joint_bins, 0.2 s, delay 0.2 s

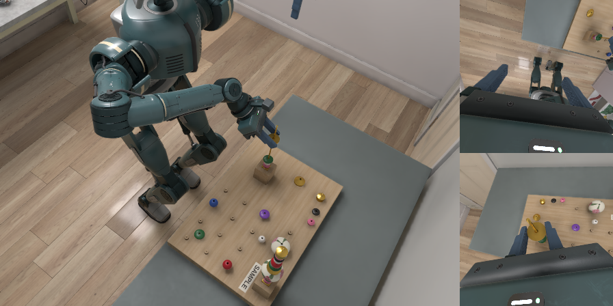R joints 126 40 -116 119 -109 52 68, 514 -93 238, 66 25 -71, 35 -94 0, 34. L joints 155 33 -120 79 -41 110 -139, 391 214 456, 0 0 -100, 0 -100 0, 110. Torso joints 351. Base. Camera 741 -745 1118, -28 50 -82, 82 57 7

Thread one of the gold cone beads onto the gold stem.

113 127 125 129 105 127 140 74 128 128 128 128 128 128 128 255 128 128 128 128
